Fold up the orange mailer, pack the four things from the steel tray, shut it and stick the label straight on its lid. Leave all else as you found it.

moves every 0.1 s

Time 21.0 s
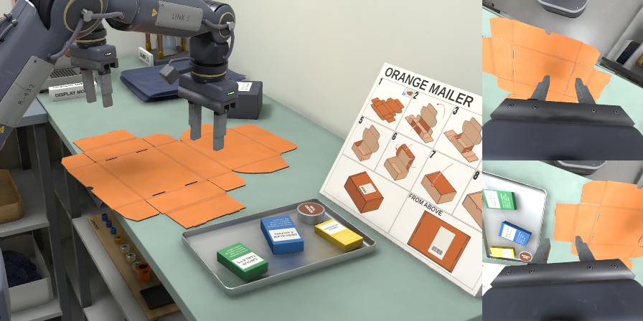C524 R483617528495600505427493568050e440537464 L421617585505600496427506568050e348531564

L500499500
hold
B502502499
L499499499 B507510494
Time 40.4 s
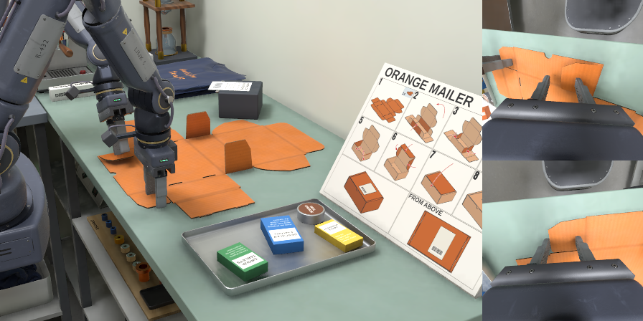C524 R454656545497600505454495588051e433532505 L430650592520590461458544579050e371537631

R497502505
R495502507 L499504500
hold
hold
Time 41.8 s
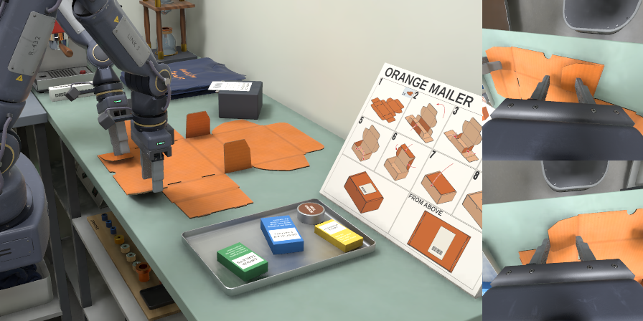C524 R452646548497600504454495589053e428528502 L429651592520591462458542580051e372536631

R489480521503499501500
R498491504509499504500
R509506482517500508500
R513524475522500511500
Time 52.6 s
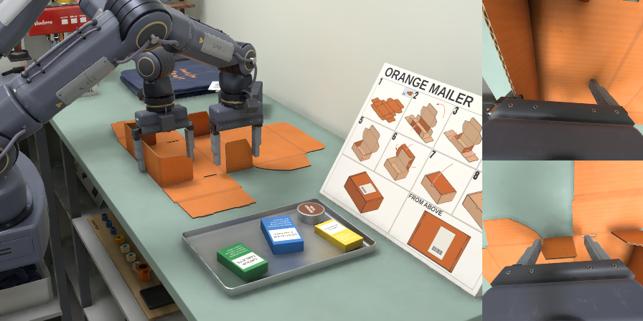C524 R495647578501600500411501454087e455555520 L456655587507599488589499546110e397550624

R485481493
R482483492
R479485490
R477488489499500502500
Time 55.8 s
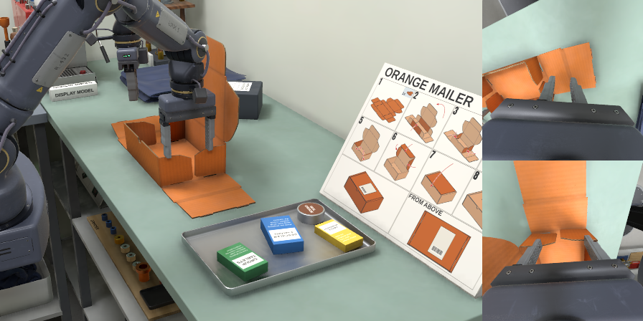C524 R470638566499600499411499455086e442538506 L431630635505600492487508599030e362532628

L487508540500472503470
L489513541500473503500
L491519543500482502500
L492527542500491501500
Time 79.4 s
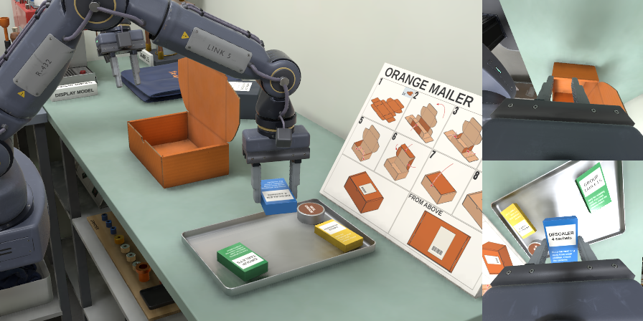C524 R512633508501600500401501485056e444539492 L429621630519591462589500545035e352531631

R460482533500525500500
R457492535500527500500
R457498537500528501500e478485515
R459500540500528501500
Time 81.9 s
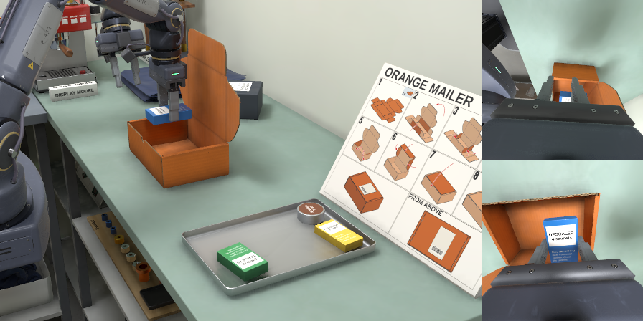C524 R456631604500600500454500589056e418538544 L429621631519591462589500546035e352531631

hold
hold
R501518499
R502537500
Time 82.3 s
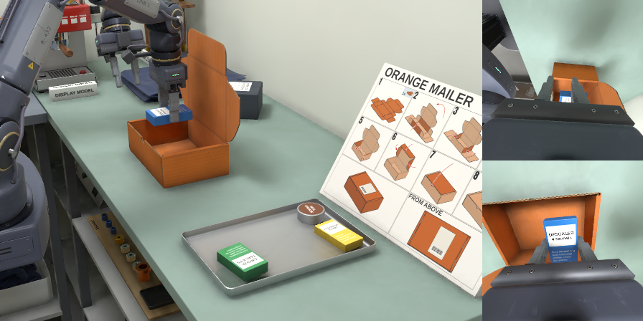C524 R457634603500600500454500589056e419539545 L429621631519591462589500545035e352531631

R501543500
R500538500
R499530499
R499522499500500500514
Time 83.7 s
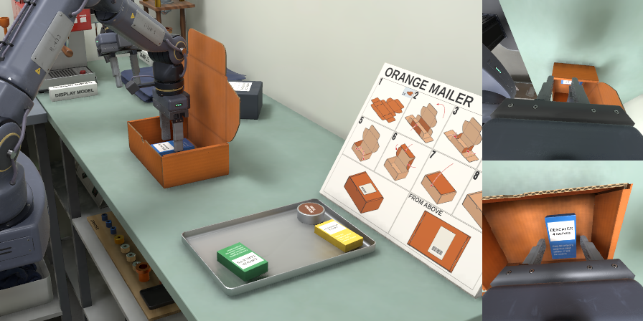C524 R457648604500600500454500589070e421544549 L429621631519591462589500545035e352531631

R500462495
R504460481
R509461463
R514476447
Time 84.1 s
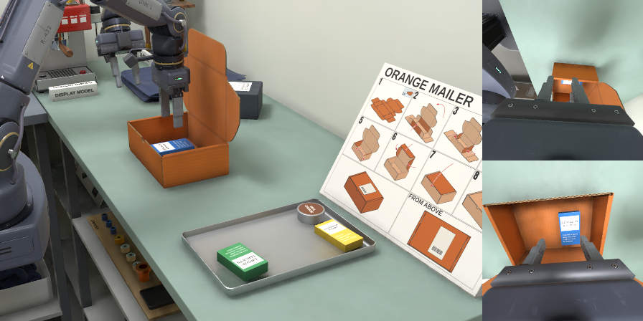C524 R459631596500600500454500589070e419536539 L429621631519591462589500545035e352531631

R519491439500501500496
R521499437
R522500437500499500500
R520500441499492500500
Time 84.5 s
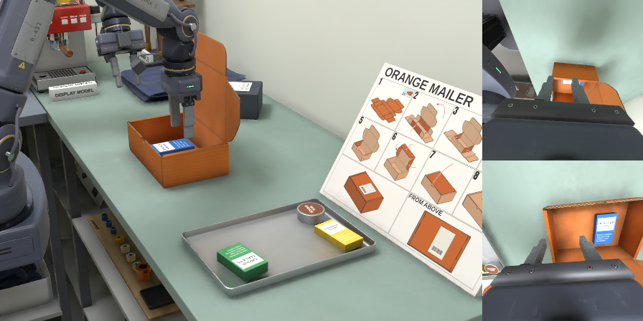C524 R468629570500600501454500589066e422529521 L429621631519591462589500545035e352531631

R518499446499485500500
R516499451500478500500
R515499454500473500500
R515500455499471500500
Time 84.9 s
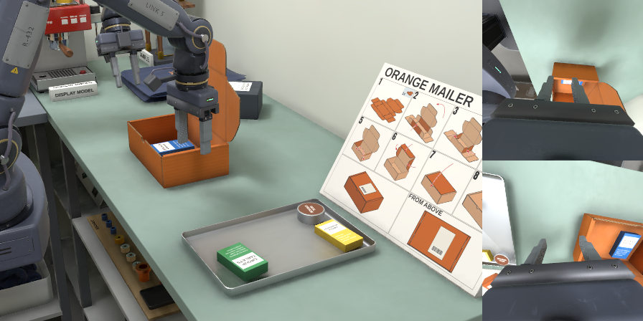C524 R476629548500600501430500571066e425527507 L429621631519591462589500545035e352531631

R515500455499470500500
R515499455500470500500
R515499455500469499500
R515499454500469499500
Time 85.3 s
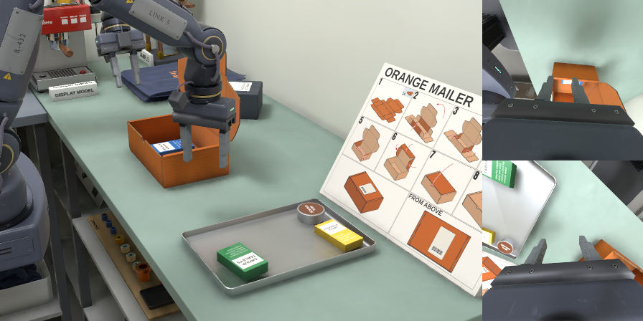C524 R482629529500600500406500534066e426527495 L429621631519591462589500545035e352531631

R515499456500470500500
R515500455500470500500e502503486
R515500455500470500500
R514499456500470500500
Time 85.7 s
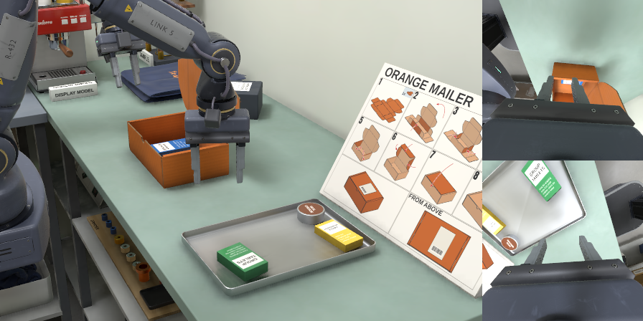C524 R489629510500600501401500490066e426528488 L429621630519591462589500545035e352531631

R515499456500470500500
R515499455500470499500
R514502457500472499500
R513517461499479500500
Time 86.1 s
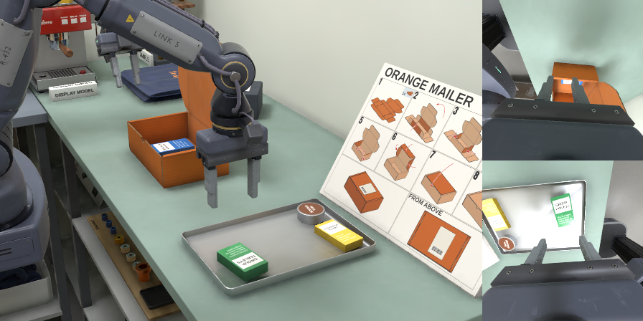C524 R496629491500600501414501449066e429531482 L429621630519591462589500545035e352531631

R511530468499488500500
R506524482
R501508494500499499500
hold
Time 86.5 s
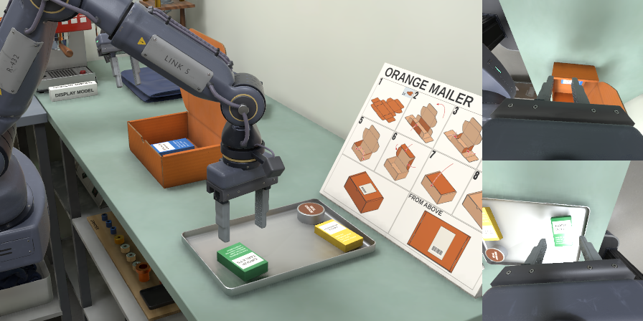C524 R499638482500600500420500440066e435535480 L430621630519591462589500545035e352531631

R498498500
R499501500500500500497
R499514502
R498528505
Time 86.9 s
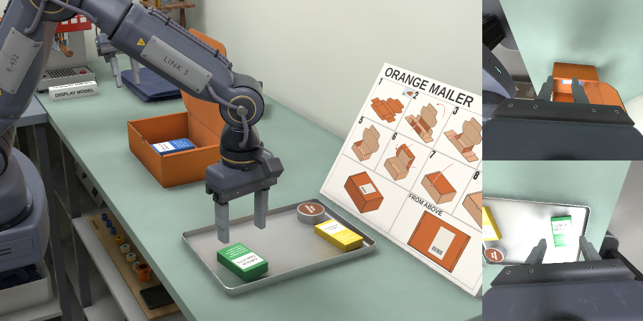C524 R499640482500600500420500440066e436535480 L429621630519591462589500545035e352531631

R498530504
R498523502499500500497
R499518500499500500497
R499515500
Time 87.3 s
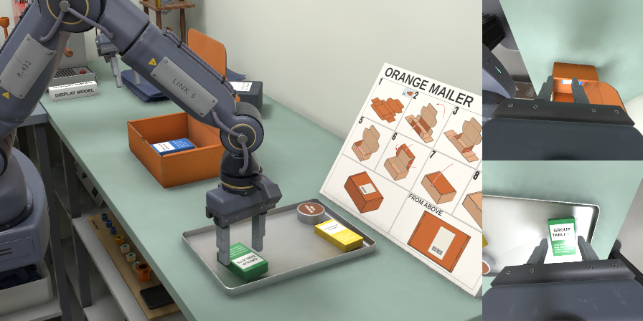C524 R499652484499600500420499440060e441539481 L429621630519591462589500545035e352531631

R499508500500500499497
R499502500
R499499499500500500497
hold
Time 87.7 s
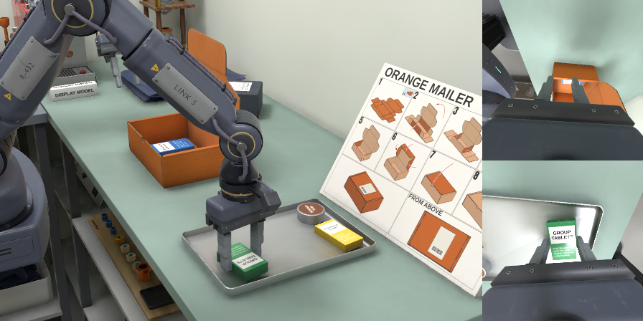C524 R499654483500600500420500440054e442540481 L429621630519591462589500545035e352531631

R499499500500500500497
hold
hold
hold
R499499501
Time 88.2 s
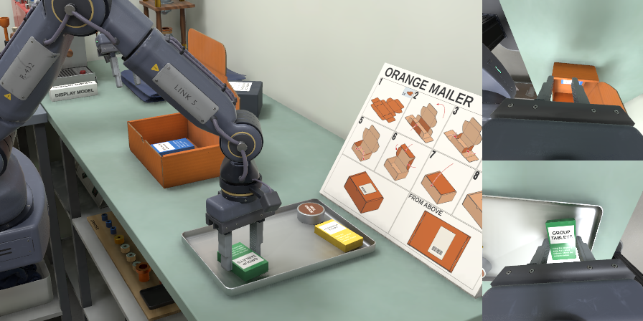C524 R499654484500600499420500440051e442540481 L429621630519591462589500545035e352531631

hold
hold
hold
R499499500501500500497
hold
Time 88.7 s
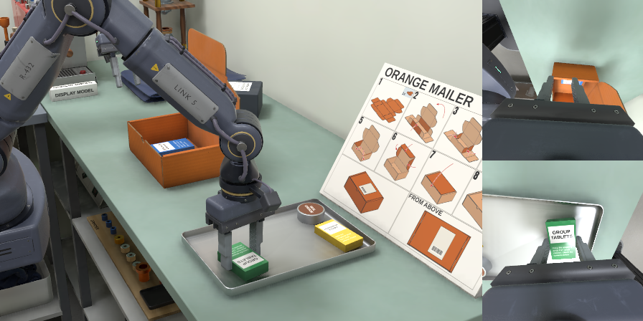C524 R499654484500600500420500440051e442540481 L429621630519591462589500545035e352531631

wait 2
R499500500500500500497
hold
R499490500
R499473500
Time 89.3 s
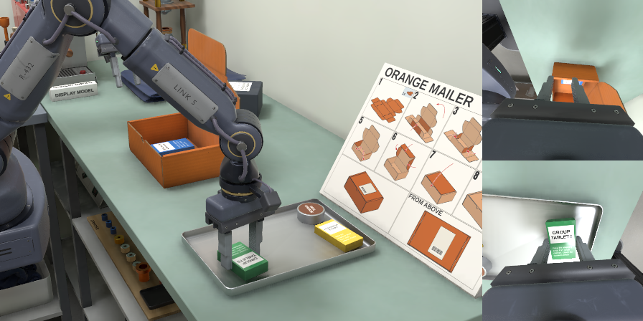C524 R498653484500600500420500440050e442540481 L430621630519591462589500545035e352531631

R498457505500502500500
R495449512500506500500
R493455520499513500500
R490468529500523500500
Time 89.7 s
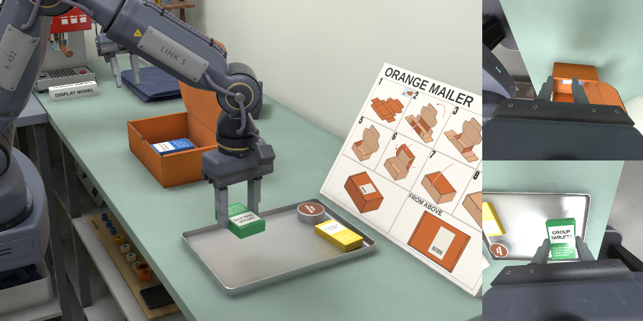C524 R497633489500600500415500448050e431532482 L429621630519591462589500545035e352531631

R488483535500528500500
R487492538500529500500
R487497540500530500500
R487500540500531500500e498496519
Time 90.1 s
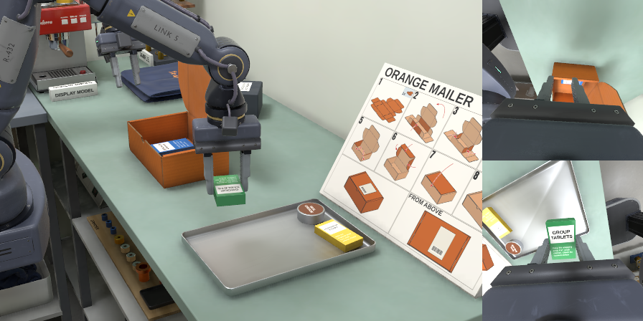C524 R492629505500600500401500488050e428529487 L429621630519591462589500545035e352531631

R487501539500530500500
R486500540500530500500
R486500539501530500500
R487500539501529500500
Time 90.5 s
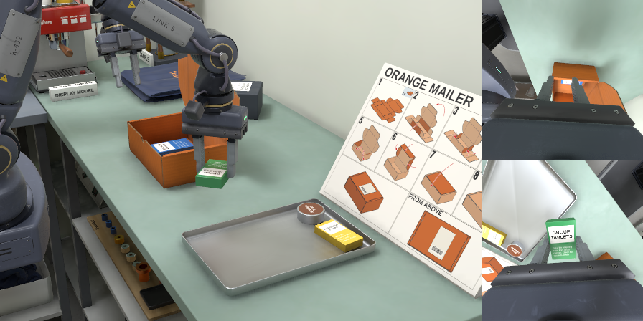C524 R486629522500600500405500532050e427528495 L429621631519591462589500545035e352531631

R487500539500529500500
R487500539500530500500
R487500540501530500500
R487501539501530500500
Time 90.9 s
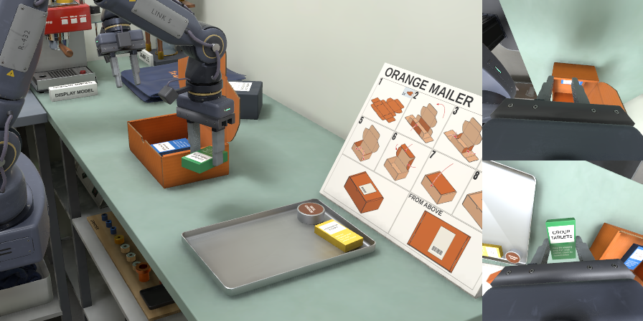C524 R481630539500600500428500569050e426527504 L429621631519591462589500545035e352531631

R486501541500527500500
R485500545500521500500
R483500551500514500500
R481500557e495508538
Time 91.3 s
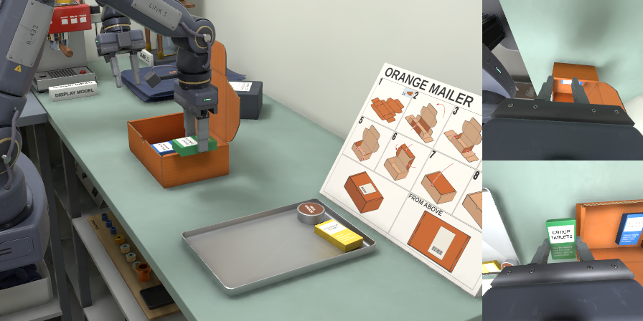C524 R475630559500600500454500589050e424529517 L429621631519591462589500546035e352531631

R480501560
R479501563
R484501548
R492500523501500500500
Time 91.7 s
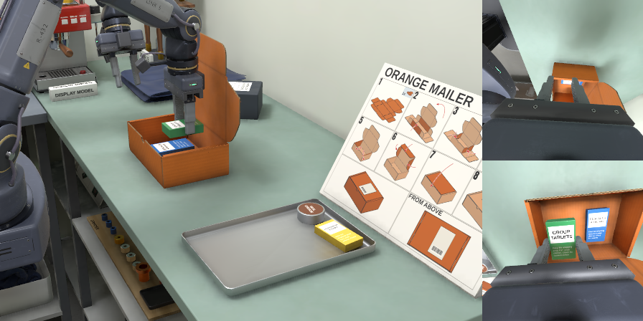C524 R467631584500600499454501589050e422533533 L429621631519591462589500546035e352531631

R498499504
hold
R500499498
hold
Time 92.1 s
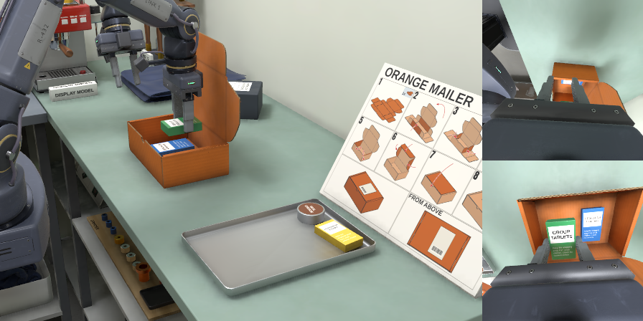C524 R466631585500600500455500589050e422534533 L429621631519591462589500545035e352531631

hold
R501499497
hold
hold
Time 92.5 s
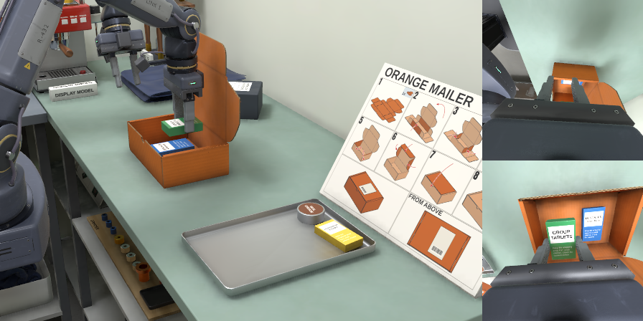C524 R467631585500600500455500589050e422534533 L429621631519591462589500545035e352531631

hold
R499519499
R499538498
R499543498
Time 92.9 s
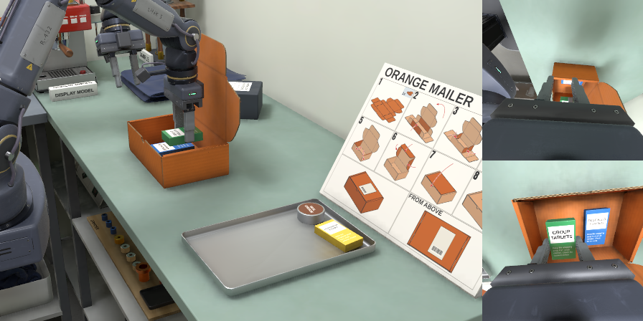C524 R467639584500600500455500589050e424536536 L429621631519591462589500546035e352531631

R500537499
R499530498
R499522499500500500514
R499512499
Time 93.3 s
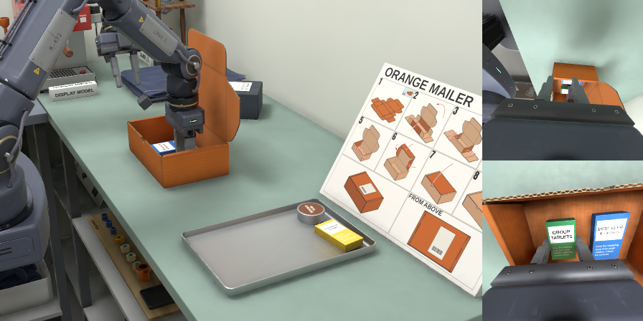C524 R467653584500600500455500589050e428542541 L429621631519591462589500546035e352531631

hold
R500499499
hold
hold
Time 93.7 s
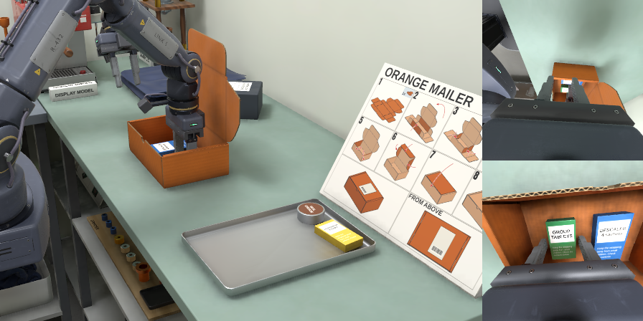C524 R467654584500600500455500589064e428542541 L429621631519591462589500545035e352531631

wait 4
R499499500
hold
hold
R499500499
hold
R499497499
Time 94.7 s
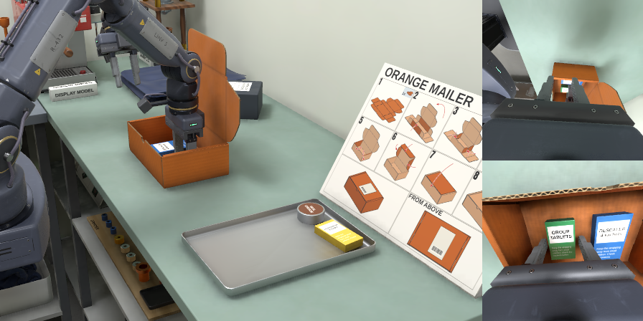C524 R466654585500600500455500589064e428542541 L429621631519591462589500545035e352531631

R499483499
R500468499
R500462499
R500462496
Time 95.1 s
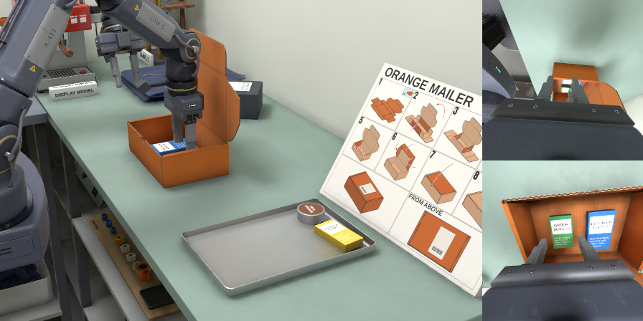C524 R467641585500600500455500589064e425538537 L429621631519591462589500545035e352531631

R504460482
R508461464
R514476450
R519492443500500500493e502490468
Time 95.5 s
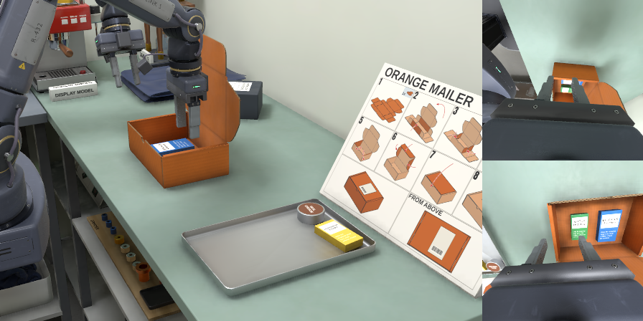C524 R471628568500600500455500589064e422530524 L429621631519591462589500545035e352531631

R522499439
R521500442500499500500
R520500446500492500500
R519500452499484500500
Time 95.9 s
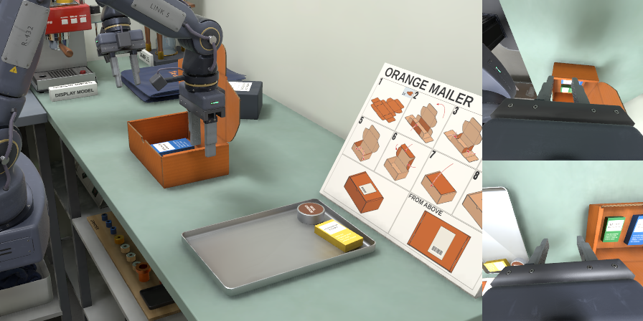C524 R481629544500600501448499585057e425528510 L429621631519591462589500545035e352531631

R522499458499477500500
R524499464500473500500
R528499468500471500500
R531500472500471500500
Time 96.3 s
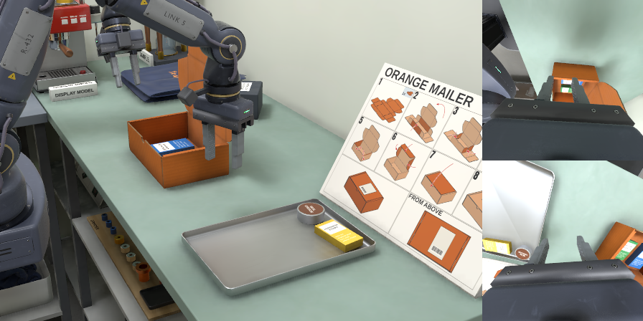C524 R492628529499600500418499558057e430529502 L429621631519591462589500546035e352531631

R534500475500471500500
R536499478500472499500
R538499480500471499500
R538500482500471499500
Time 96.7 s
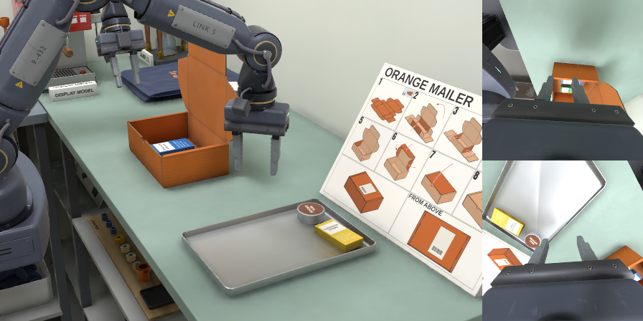C524 R508628520500600500402500519057e439535499 L429621631519591462589500546035e352531631

R539500482500471500500
R538499482500471500500
R537499482500471499500
R538499482500471499500
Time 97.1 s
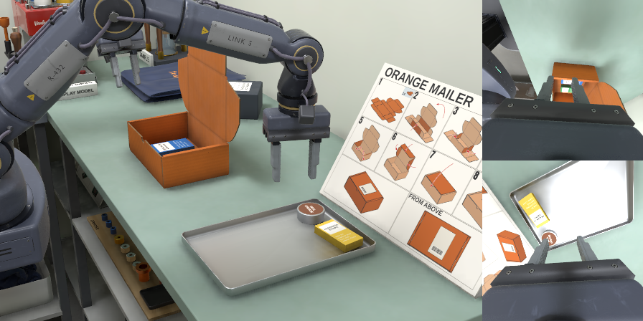C524 R525628513500600500403499476057e450546497 L429621630519591462589500546035e352531631

R538500482500472499500
R537503482500473499500
R533517484500480500500
R527529488500488500500
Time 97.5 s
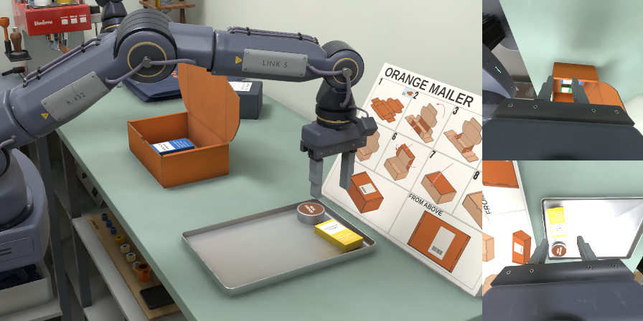C524 R540634506499600500416499445057e462562496 L429621630519591462589500546035e352531631

R515522493
R505508497
hold
R498499501500500499500
